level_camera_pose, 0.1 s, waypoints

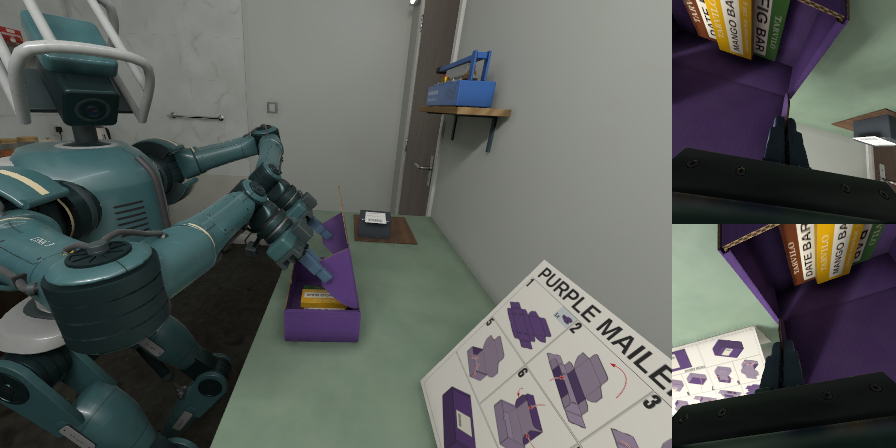R -6 315 537, 72 69 -4, 8 -3 100, 2. L -10 314 740, 72 69 7, -12 2 99, 2. Base. Camera 469, 2 36 93, 100 -5 0
R498579384572569496508497600002 L498579435572569507488502599002 B500500500

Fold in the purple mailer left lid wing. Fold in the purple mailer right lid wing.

R496583385583555495510494599000 L495583434583555509486505599000
